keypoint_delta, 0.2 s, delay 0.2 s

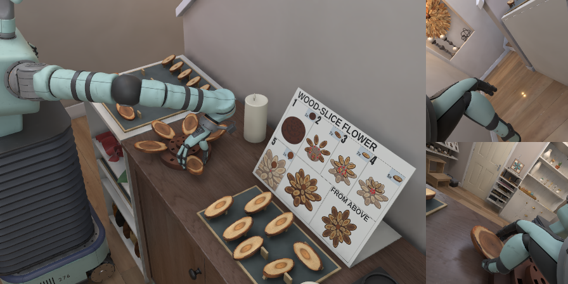R -67 955 1103, 0 97 -25, -94 -9 -34, 48, tips 13 12 104, 17 73 107, 4 72 105. L -846 1007 1883, 0 100 0, -85 0 -52, 81, tips 13 10 103, 18 -89 104, 3 -90 105. Base. Camera 1816, -1 62 78, 100 1 0

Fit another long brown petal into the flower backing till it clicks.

R500500501504500500496500497t500499500i500501500m500501500 L500500500500500500500500500t500500500 B500500500
